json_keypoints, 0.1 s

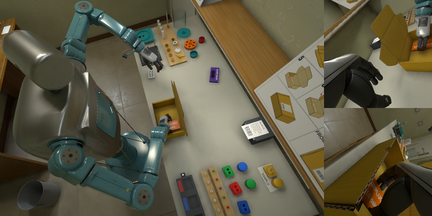R 431 -42 22, 41 0 -91, 0 100 0, 55, tips 16 10 124, 21 80 125, 4 80 125. L 421 259 203, 11 -9 -99, -76 64 -14, 37, tips 15 -21 124, 22 -72 125, 5 -72 125. Base. Camera 424 -427 993, -2 47 -88, 97 -20 -13
{"right": {"points": [381.8, -41.6, 131.1, 430.8, -79.0, 21.6, 430.8, -4.4, 21.5], "thumb": [15.6, 10.2, 124.4], "index": [21.2, 79.7, 125.4], "middle": [4.1, 80.0, 125.0]}, "left": {"points": [408.4, 269.6, 321.8, 399.9, 277.3, 199.0, 442.6, 241.2, 206.8], "thumb": [15.2, -20.6, 124.5], "index": [21.5, -72.4, 125.3], "middle": [4.6, -71.8, 125.3]}, "base": [0.0, 0.0, 0.000]}

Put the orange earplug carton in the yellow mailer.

{"right": {"points": [381.8, -42.0, 131.3, 430.8, -80.2, 21.8, 430.8, -3.8, 21.8], "thumb": [15.4, 8.8, 124.5], "index": [20.9, 80.9, 125.5], "middle": [4.0, 81.2, 125.1]}, "left": {"points": [408.4, 269.7, 321.7, 400.0, 277.2, 199.0, 442.7, 241.2, 206.8], "thumb": [15.2, -20.0, 124.1], "index": [21.7, -72.2, 125.0], "middle": [4.6, -72.0, 125.1]}, "base": [0.0, -0.1, 0.000]}
